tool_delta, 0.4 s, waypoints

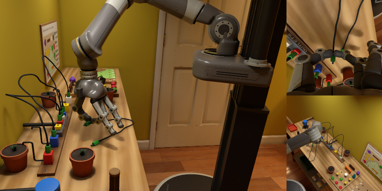R -169 413 784, 4 100 0, 92 -4 -40, 0, tips 0 -15 157, 30 106 171, 0 8 160, -30 110 169. Camera 481, 2 35 94, 100 -6 0

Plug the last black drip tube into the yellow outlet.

R508510423534525466500t500509495i500504497m500486492r500506496
